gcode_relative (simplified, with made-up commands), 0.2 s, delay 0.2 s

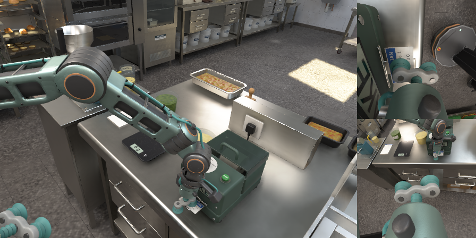R 405 -25 343, 32 79 -51, 91 -41 -6, 40. L 644 228 48, -13 -8 -99, -85 -50 16, 40. Camera 615 -240 685, 0 83 -56, 100 3 4

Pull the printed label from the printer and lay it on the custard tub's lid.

T2 G91 G1 X0.0 Y0.0 Z0.0 A0.0 B0.0 C0.0 S0.0
